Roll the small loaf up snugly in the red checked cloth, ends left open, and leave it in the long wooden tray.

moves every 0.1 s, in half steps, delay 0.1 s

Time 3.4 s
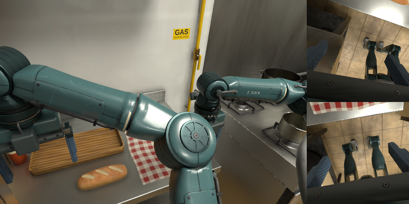C532 R535612353500600499590500544110e609569362 L441586312500600501589500545110e511559305

hold
B501498500
B505494499
B511489497
B517483495
B521477494
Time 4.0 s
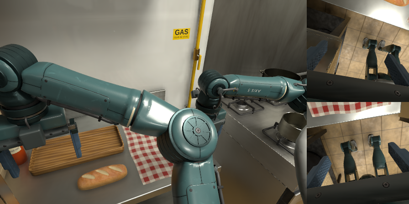C532 R538611359500600500590500543110e612569367 L443586318500600501590500544110e514558311

B525473493
B528470493
B531467492
B533465492
B534464491
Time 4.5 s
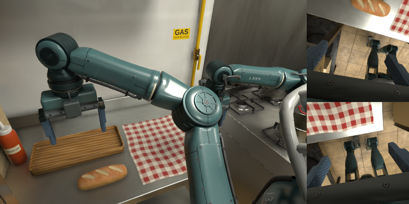C532 R549612382500600500591500541110e623569387 L454586344500600501591500542110e523558335

B533464491
B532465491
B530467492
B527470493
B524474494
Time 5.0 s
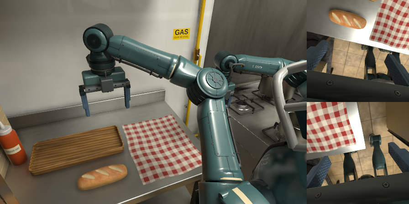C532 R563612406500600499593500538110e637569409 L466586371500600500592500539110e535559360

B520479495
B515484496
B510490497
B504496498
hold
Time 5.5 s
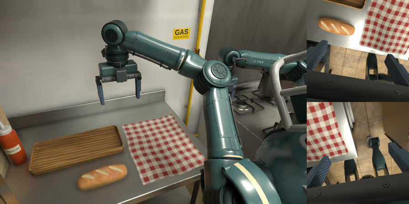C532 R569612416500600499593500537110e642569418 L471586383500600500593500537110e540559370

hold
hold
hold
L497500484490500503500e498512508
L490496463475498509500
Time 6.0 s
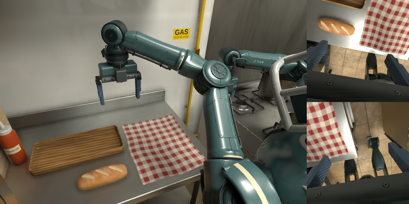C532 R568612416500600499593500537110e642569418 L470586380498600495593504538110e540559370

L486492437457498514500
L485484413443498517500
L490470399431496516500
L496456396425492512500
L508444402424488506500e499534518
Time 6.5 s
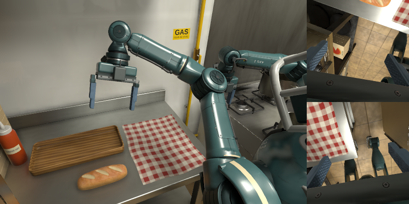C532 R568612416500600499593500537110e642569418 L468579358488584447589533531110e540568376

L519436409422484498500e497532516
L533430422424480490500
L542428436429472484497
L549432455433464478500
L554440469441456475500e457568518
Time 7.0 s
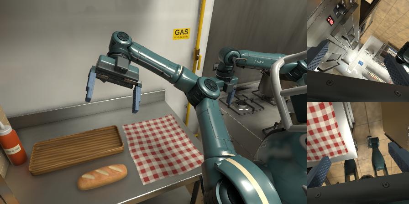C532 R568612416500600499593500537110e642569418 L479560338515528405588540526107e537578380

L557452487449448473500e439590517
L558466501457440474500e421598509
L557482515469434476500e410608495
Re502502500 L555496525479430483497e389622474
L542510532488436491500e367634440
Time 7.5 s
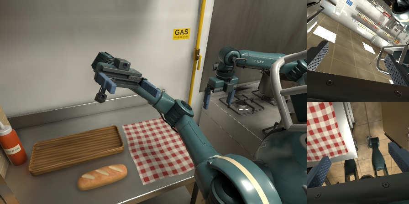C532 R569612416500600499593500537110e642569418 L494554341568493427570536562104e515605380

L534520534494444498500e361620412
L528528536498448502500e380594399
L524534535502452508500e383564377
L518542535505456514500e388538361
L512548533505460516500e413520373
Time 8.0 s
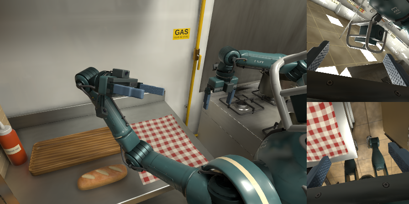C532 R568612416500600499593500537110e642569418 L501563351593499464534539586104e482628351

L508552533505462520500e433502380
L506560536506464526500e437482372
L500568534508466531500e453476385
L492580536508468535497e468474402
L480598537507468545497e475468404
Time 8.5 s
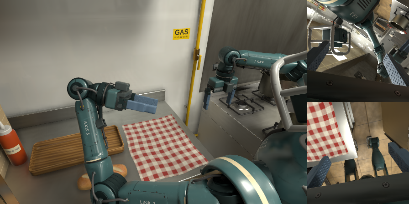C532 R568612416500600499593500537110e642569418 L501582361596527495495537593101e468625320

L468616534507470554500e480456403
L458620528507478560500e485446413
L449616519504486562500e492446427
L443610513501490560500e499466448
L438602506499494558500e502484466
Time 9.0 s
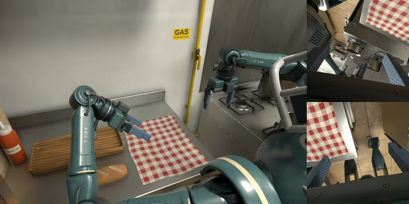C532 R568611416500600499593500537110e642569418 L488614367568573510464521591101e465613299

L434594502497500556500e501486476
L430586500495502558500e501488482
L428576498493504558500e501496490
L426568498493508556500e500500498
L426558498493510554500
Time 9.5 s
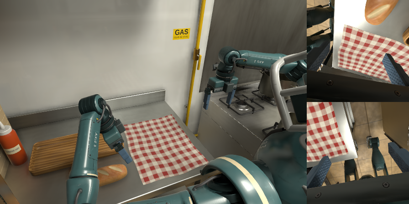C532 R568612416500600499593500537110e642569418 L470634366528596505461507592101e465611296

L438544498493508548500
L456528499494506536500
L472516500497504522500
L488508501
hold
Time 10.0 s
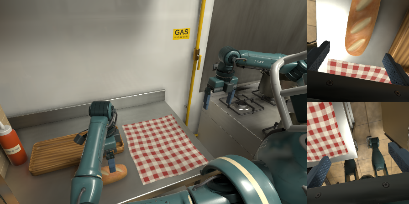C532 R568612416500600499593500537110e642569418 L460641366500600500465500594101e465611296

L500500500
hold
L498506500
L490520495
L480540493498500500497
L471560490
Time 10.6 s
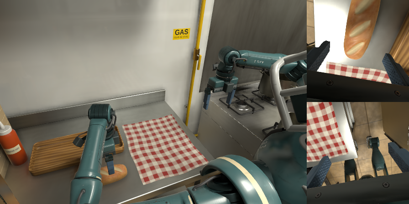C532 R568612416500600499593500537110e642569418 L458645365500600500465500594100e465611294

L469570490500500500489
L478566493
L488556495502498502494
L496542498
L500526500500500500500
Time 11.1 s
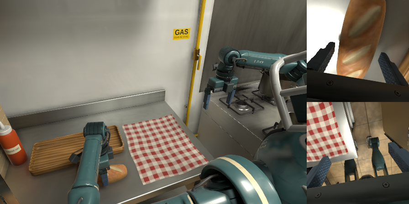C532 R568612416500600499593500537110e642569418 L453662364500600500464500593084e466611290

L500512500
hold
hold
L500498500500500500476
hold
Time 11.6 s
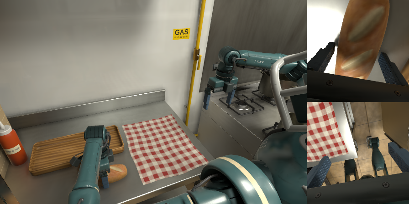C532 R568612416500600499593500537110e642569418 L453663364500600500464500593077e466611290

hold
hold
hold
hold
hold
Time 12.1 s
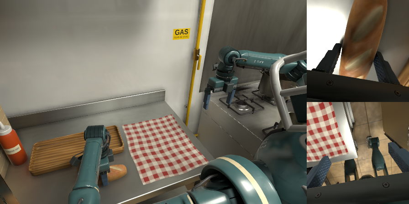C532 R568612416500600499593500537110e642569418 L453663364500600500464500593061e466611290

hold
R498504498 L502490502
R496506494500500500494 L506478504
R495512488 L512460509
R493520482500500500490 L517450513
R489528475 L533454524
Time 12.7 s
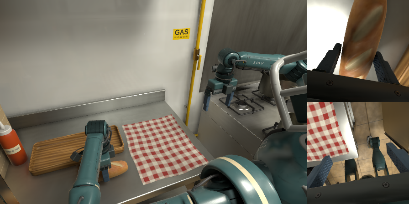C532 R567615412500600500593500537096e641570418 L456654366500600500464500593061e465612292

R488534469500500500490 L550466535
R484538465500502500500 L567484548
R484540461500502500489 L579494557
R482542461 L585498559500502500500e500516568
R482544459500500500489 L585498561e500496568
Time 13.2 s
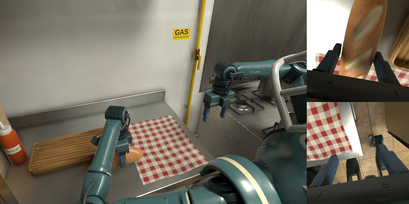C532 R563625404500600500593500536076e636572419 L473651378500600500465500594061e465618307

R482542459 L583498561e502488570
R482544459500502502489 L587500561e506486574
R482544461 L587500561e510484575
R482542461500500500490 L585500561e515482579
R482540461500500500500 L579506557e520484575
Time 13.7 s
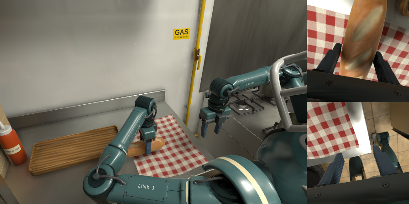C532 R558637392500600500594500535047e628575418 L498651396500600500465500594061e468614328

R484538463500500500493 L573516552e524496569
R486534467 L563528546e525510558
R488530473500502500496 L552538537e523518545
R491524477 L535542524e516520527
R493516484 L521536515e509516513
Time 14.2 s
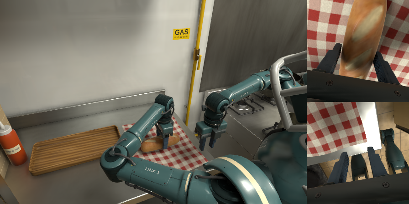C532 R554645384500600500594500534036e621578417 L512659405500600500465500594061e474617342

R495510490 L512524507
L504514502
L500506500500502500500
R500500500
hold
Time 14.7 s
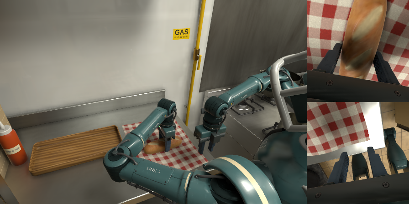C532 R554646383500600500594500534036e619579417 L513663406500600500466500594061e475618343

hold
hold
L500500500500500500527
hold
hold
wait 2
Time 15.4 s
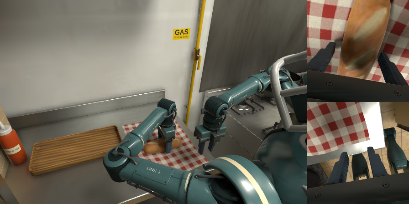C532 R554646383500600500594500534036e619579417 L513663406500600500466500594088e475618343

hold
L498498500
L492484498
L484466493
L475448483500508500497
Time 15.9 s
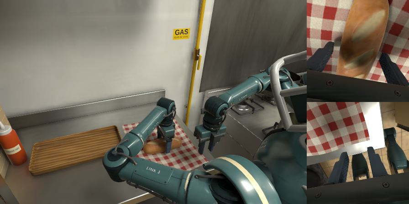C532 R554646383500600500594500534036e619579417 L511659406500600500466500594088e474617342

R500502500 L470442472500518500500
R500506500 L472458456500538500492
R500510500 L477482441500558500483
R500510498 L480498431500572500500
R500510498 L482504429500576500489
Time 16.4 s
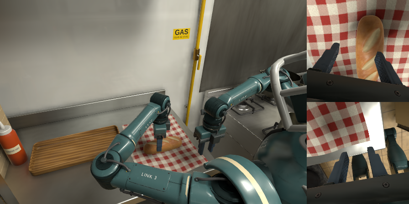C532 R554648383500600500594500534036e619580417 L504650393500600501507499600068e468612329

R500512500 L484506427498578500500
R500512502 L482506425498578500489
R500510500 L482506427500578500500
R500510500 L482506427500578500490
R500512500 L484508429498574502500
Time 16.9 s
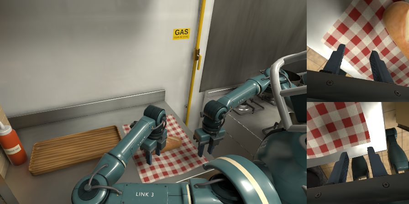C532 R554651383500600500594500534036e619581417 L499652371500600500576500565039e464610308

R500518500 L486512435498570502497
R500532500 L489528451498552500500
R500546500 L492542469500534500500
R500550500e492518502 L497550486500516500500
R500544500 L498544496
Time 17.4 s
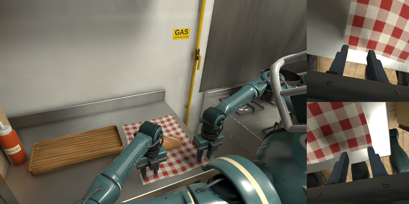C532 R554660383500600500594500534036e617585418 L497660361500600500594500535036e465608294

R500530500 L500532500500500500500
R500518502 L500518500
hold
L500502500
hold
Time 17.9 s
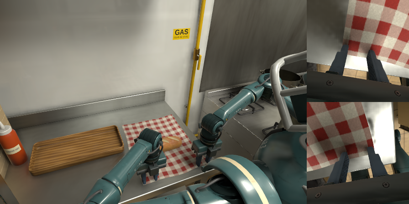C532 R554665383500600500594500534036e616588418 L497665361500600500594500535036e465609293

hold
R500504500 L500506500
R498508500 L500510500
L500512500
R500508500
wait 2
R496508498500500500490 L504508502498500500490
R490506497500500500490 L508506504498500500490
